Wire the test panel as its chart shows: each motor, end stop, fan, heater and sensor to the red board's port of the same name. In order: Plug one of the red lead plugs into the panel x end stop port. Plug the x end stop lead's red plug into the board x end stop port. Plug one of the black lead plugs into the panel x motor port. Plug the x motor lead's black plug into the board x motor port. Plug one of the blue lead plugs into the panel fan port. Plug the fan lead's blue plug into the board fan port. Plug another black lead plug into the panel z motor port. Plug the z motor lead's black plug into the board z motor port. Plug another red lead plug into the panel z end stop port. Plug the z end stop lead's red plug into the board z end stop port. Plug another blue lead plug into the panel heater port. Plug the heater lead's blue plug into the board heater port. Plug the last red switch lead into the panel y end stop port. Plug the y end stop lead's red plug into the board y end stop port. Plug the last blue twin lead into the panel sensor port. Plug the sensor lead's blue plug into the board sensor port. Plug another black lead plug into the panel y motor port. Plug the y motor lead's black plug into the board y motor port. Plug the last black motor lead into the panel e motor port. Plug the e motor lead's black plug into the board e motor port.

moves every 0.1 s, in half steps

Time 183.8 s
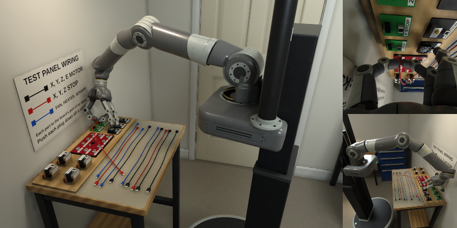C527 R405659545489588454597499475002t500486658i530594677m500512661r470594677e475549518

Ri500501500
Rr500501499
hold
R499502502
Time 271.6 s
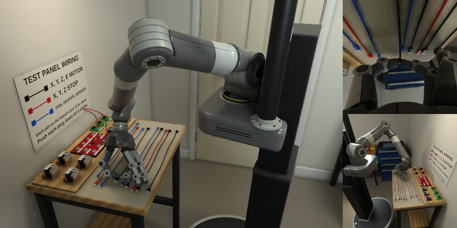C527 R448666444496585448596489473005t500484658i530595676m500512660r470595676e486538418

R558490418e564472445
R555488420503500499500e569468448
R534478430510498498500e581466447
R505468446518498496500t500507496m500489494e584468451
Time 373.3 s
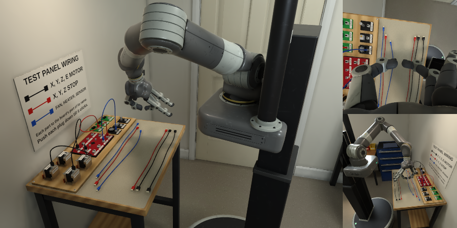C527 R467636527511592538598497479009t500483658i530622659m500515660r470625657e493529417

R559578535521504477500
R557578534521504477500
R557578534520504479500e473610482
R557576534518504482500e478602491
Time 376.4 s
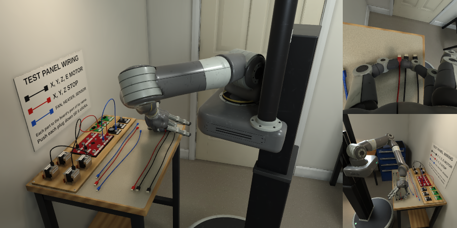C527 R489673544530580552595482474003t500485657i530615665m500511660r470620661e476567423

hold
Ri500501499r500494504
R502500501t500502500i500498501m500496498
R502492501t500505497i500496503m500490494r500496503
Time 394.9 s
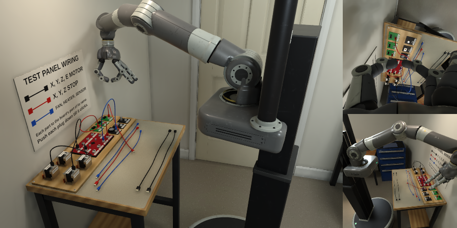C527 R421619575498598481600501494008t500483658i530624657m500515660r470620661e477533508

R554500422504482497500r500505496
R557506419504482497500e499452401
R558506418504480497500
R559506416504480497500
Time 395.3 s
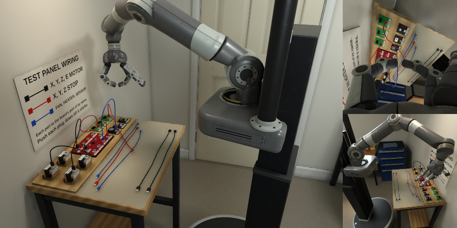C527 R433620558501599484600501508008t500483658i530624657m500515660r470624657e477521486

R559506416502482496500
R558508418502482496500
R556512418504480497500
R552516417504480497500
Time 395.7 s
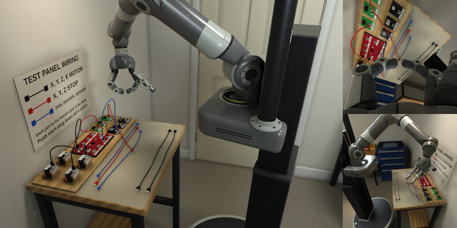C527 R445621540503599487598500522008t500483658i530624657m500515660r470625657e483511469

R542532418504482497500
R531552426503482499500
R518570435503480499500e494520450
R508578441504480497500
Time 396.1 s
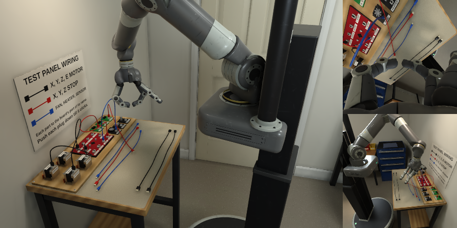C527 R452632523505599490593499536008t500483658i530624657m500515660r470625657e486510456

R502582443504482497500
R503584445503482499500
R503582445504484502500
R503580445504488502500
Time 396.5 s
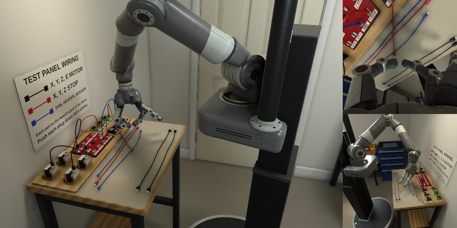C527 R453651511507600493587497549008t500483658i530624657m500515660r470625657e482518448

R504568453502494501500
R503554463
R501536476500500500500e492524485
R501524485
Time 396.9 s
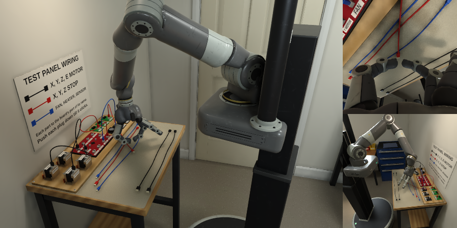C527 R453663503507600494586497551008t500483658i530624657m500515660r470625657e480525444

hold
R501502498
R500500500
hold
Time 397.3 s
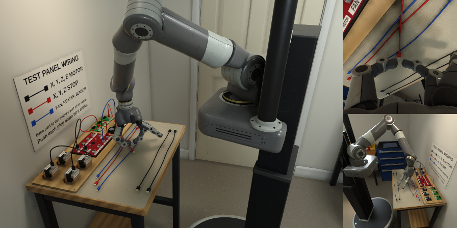C527 R453665502507600494586497551008t500483658i530624657m500515660r470625657e479525443

hold
R501512498
R504528497
R502532496
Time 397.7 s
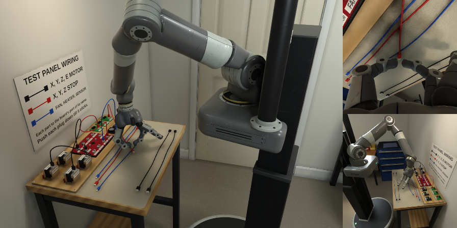C527 R454668501507600494586497551008t500483658i530624657m500515660r470625657e478527444

R501528498500502500500
R501520498
R500514500
R511508505
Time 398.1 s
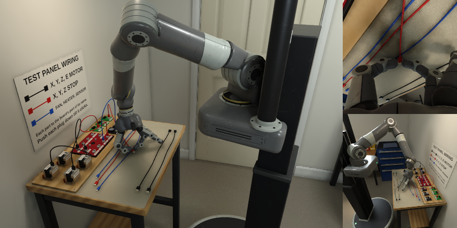C527 R454672501508600494586497551008t500483658i530624657m500515660r470625657e476531444

R524502515
R531500518
R529500517
R518494509
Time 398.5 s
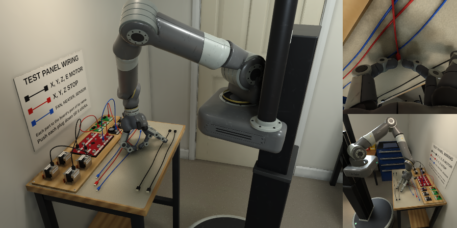C527 R459673504507600494586497551008t500483658i530624657m500515660r470625657e476530447

R504486502
R498482499497500496500
R497480501490500493500
R497482505482502486500
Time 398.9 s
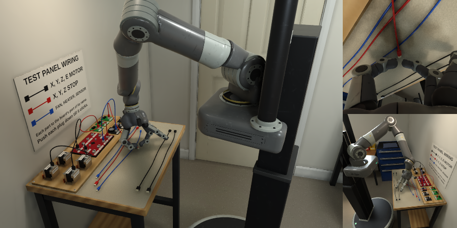C527 R460669504510599491586496551008t500483658i530624657m500515660r470625657e476527448

R496486507477502479500
R495488504474502476500
R495490504472502476500
R496490507472502476500
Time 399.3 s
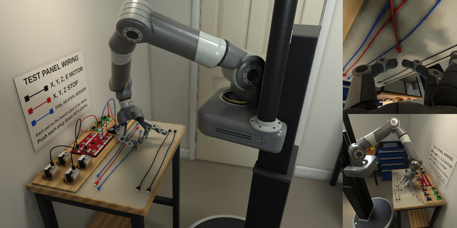C527 R459666505525593473586492550008t500483658i530624657m500515660r470625657e472531461

R496490507473502477500
R495494504480502485500
R500498500
hold
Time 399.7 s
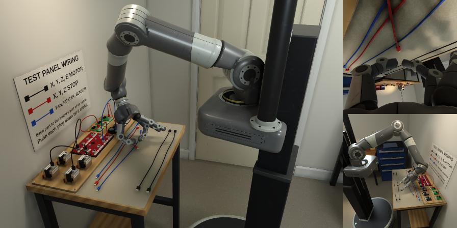C527 R459665505535585461586489550008t500483658i530624657m500515660r470625657e469536471

hold
R498504504511494510500
R497508505520488522500e511482438
R499508502524486524500
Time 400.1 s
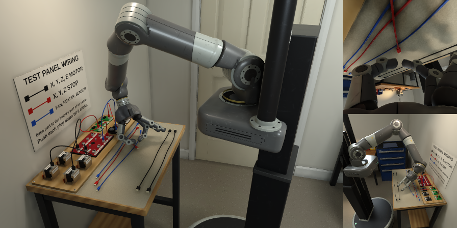C527 R458666506529590468584492554008t500483658i530624657m500515660r470625657e470534465

R496510503526488524500
R497512505526488524500
R500512504526486524500
R499516502521488520500
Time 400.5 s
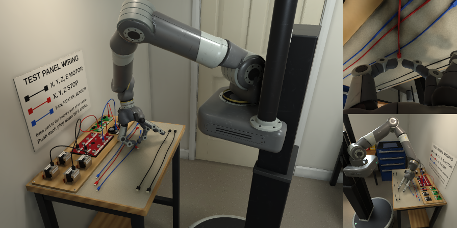C527 R458668507514598487579496561008t500483658i530624657m500515660r470625657e474529453

R498520504517492515500
R498522504
R502518501504498502500
R510510507
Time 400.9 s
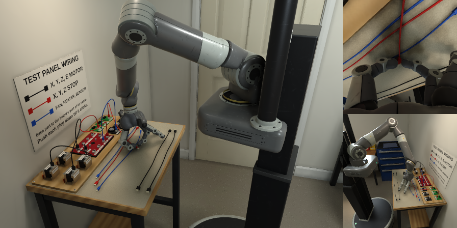C527 R457673508508600495577497564008t500483658i530624657m500515660r470625657e474530449

R520504517
R527500523
R524498519
R513492509
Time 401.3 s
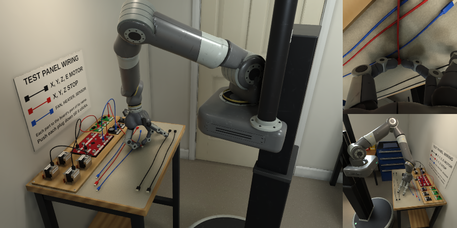C527 R462673512508600495577497564008t500483658i530624657m500515660r470625657e474530452

R502486501
R496482498496502495500
R497478501492502489500
R496480503485502481500
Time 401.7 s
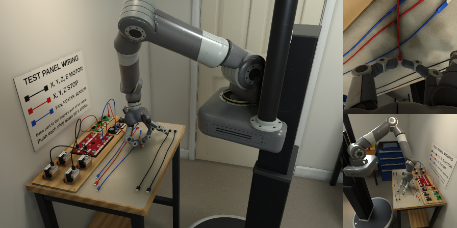C527 R462669512512599492577496563008t500483658i530624657m500515660r470625657e474528453

R496486503479502476500
R496490503475502474500
R498490504476502472500
R499490502476502472500
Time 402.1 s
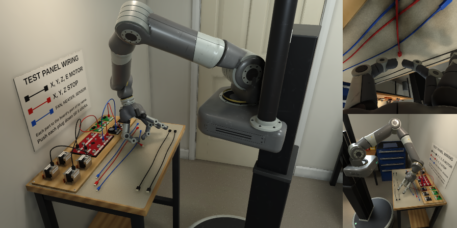C527 R462666512530593476577491563008t500483658i530624657m500515660r470625657e470533463

R497490501477502475500
R499494502485502486500
R501498503
hold
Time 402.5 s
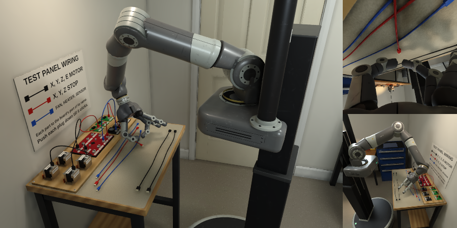C527 R462665512540585466577489563008t500483658i530624657m500515660r470625657e468537472

hold
R509514509500490500500
R519528516500482500500
R515530514500488500500
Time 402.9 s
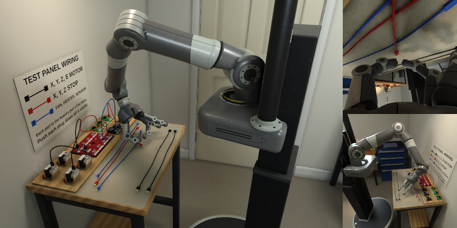C527 R464668514542585469572489568008t500483658i530624657m500515660r470625657e467540472

R507524508500496500500
R498518499500498500500e495518493
R493512492
R489508487
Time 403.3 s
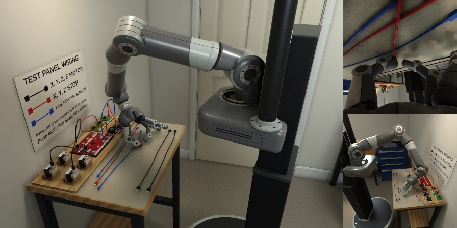C527 R464671514543585470571489570007t500484657i530624657m500515660r470625657e466544471

R486506484
R487510486
R490514488t500497502
R493512492t500496504
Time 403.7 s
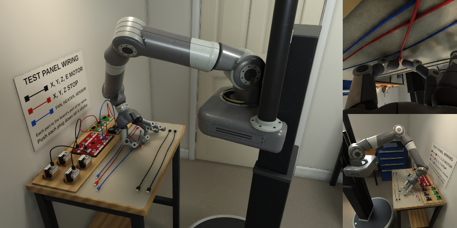C527 R462673511543585470571489570004t500487654i530624657m500515660r470625657e466545470

Rt500494505
Rt500493507
Rt500492507
R504504500t500496503
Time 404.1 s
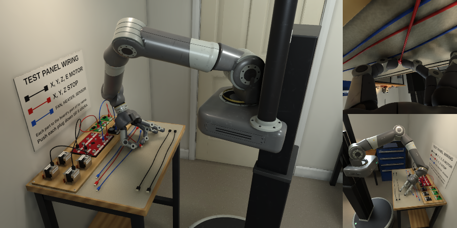C527 R461673511543585470571489570007t500484657i530624657m500515660r470625657e465545470

hold
hold
hold
Rt500497503
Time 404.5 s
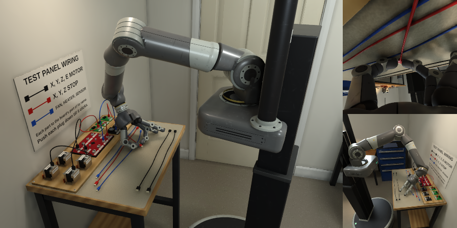C527 R461673511542585470571490570008t500483658i530624657m500515660r470625657e465545470

hold
hold
hold
hold
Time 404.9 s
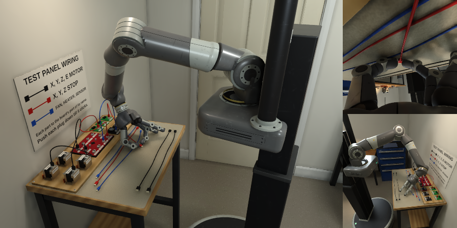C527 R461673511542585470571490570008t500483658i530624657m500515660r470625657e465545470

hold
hold
hold
hold
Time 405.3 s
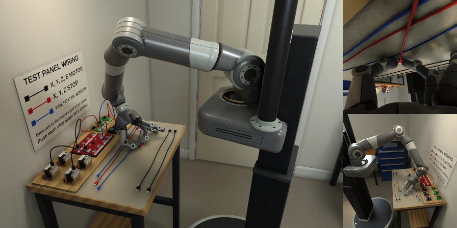C527 R461673511542585470571490570008t500483658i530624657m500515660r470625657e465545470

hold
hold
Rt500504501m500495500
Rt500505500
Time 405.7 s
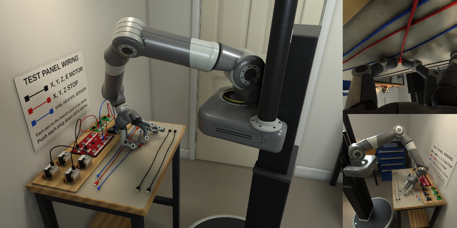C527 R461673511542585470571490570007t500483658i530624657m500514660r470625657e465545470

Rm500495500
Rt500500499m500499499
Rt500501499i500496503m500496498r500497503
Ri500494505r500495505
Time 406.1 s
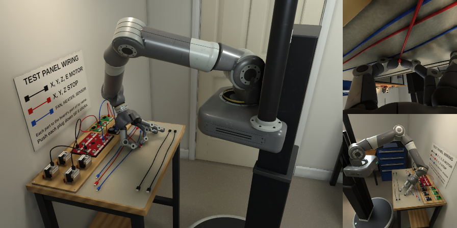C527 R461673511542585470571490570003t500485657i530623658m500511660r470624657e465545470

Ri500494505r500494505
Ri500495504r500495504
Ri500494504r500498502
hold
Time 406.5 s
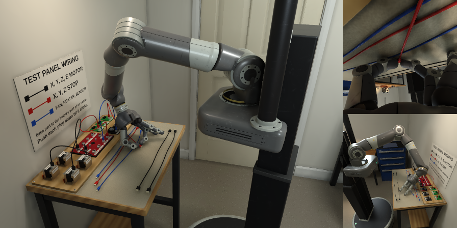C527 R461673511542585470571489570003t500484657i530618662m500511660r470615665e465545470

hold
R504496500t500503499i500497503m500496498
R504488500t500504499i500498502r500501499
R502478501i500497502m500495497
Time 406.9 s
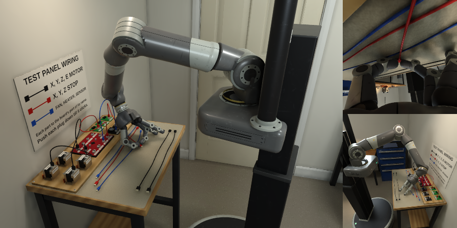C527 R461672511543585470571489570003t500484658i530616664m500511660r470617664e466544470

R500470500t500504498i500495503m500494497r500499500
R498474499t500505498i500494504m500493497r500495504
R500484500t500505497i500494504m500492496r500492506
R500492500t500506497i500494504r500492505
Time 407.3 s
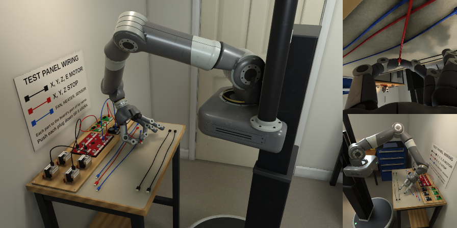C527 R461667511543585470571489570002t500485658i530610668m500511660r470614666e467540469

Ri500493504m500491495
R500500500i500492504r500495503
Ri500492504r500492505
R500496500502502501500
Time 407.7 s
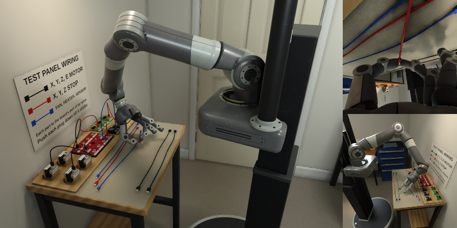C527 R461667511543585470571489570002t500485658i530601673m500511660r470605671e467540469

R499478502508506502500i500496503r500494503
R500456504516512504500i500496503
R500436504521518507500t500507496i500496502m500490494r500498501
R500426504525522508500t500508495m500488493r500497501
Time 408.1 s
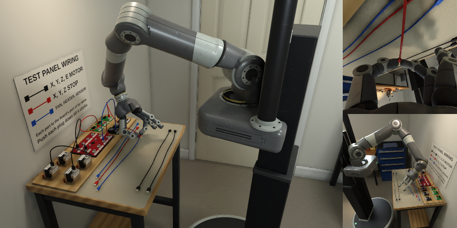C527 R461660512539588474576485564002t500485658i530597675m500511660r470599675e471531463

R499422506528522507500t500509495m500486492
R497422505528522507500t500510494m500484491r500497501e546446436
R497422505529522508500t500511494m500483490r500498501
R497422505529524506500t500512493i500501500m500482489r500499500
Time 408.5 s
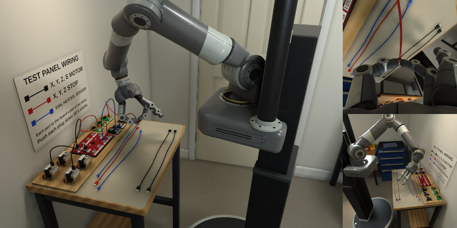C527 R460641513528595490588479543002t500485658i530594676m500510660r470596676e481518450

R490426506529524506500m500482488
R482434509528522507500t500513492m500481488
R468440510528522507500
R458448512529522506500
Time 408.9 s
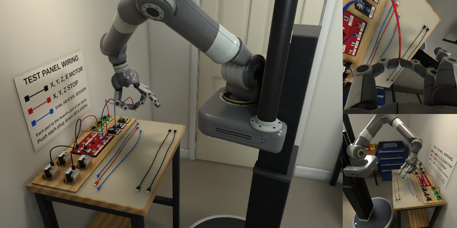C527 R456626516522598505595478521002t500485659i530596676m500511660r470595676e490512439

R450454515529522506500
R445456515528522507500
R443456515529522508500
R443458515529524508500
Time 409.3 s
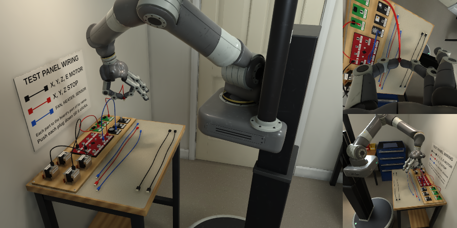C527 R445615519519596523598481500002t500485659i530595676m500511660r470595676e491517431

R438464515528522507500
R431472516526520507500
R417484522521518507500
R403496522518514505500
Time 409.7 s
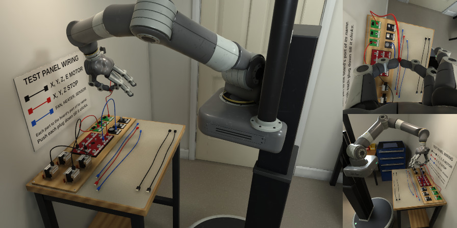C527 R429609523519591537597488481002t500485659i530596676m500511660r470595676e485527430

R397504526518512505500
R399510522515512506500
R415536517512510506500
R435564514509506505500
